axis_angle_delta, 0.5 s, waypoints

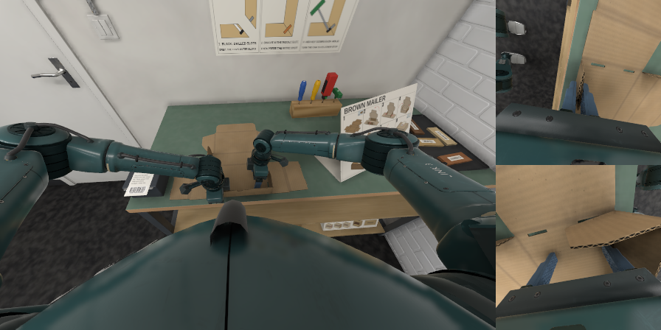R 482 -66 16, 0 11 -99, -100 1 0, 85. L 410 76 42, 22 1 -98, 98 1 22, 9. Base. Head -4 51. Camera 102 -6 586, 62 -5 -78, -8 -100 0

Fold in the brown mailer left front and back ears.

right position: -0.1 0.0 -1.3; rotation: 0.93 -0.35 -0.04 0.3; gripper: 8.4
left position: 0.1 -0.1 1.6; rotation: 0.06 0.71 -0.70 0.7; gripper: 2.1
base: 0.0 0.0 0.0
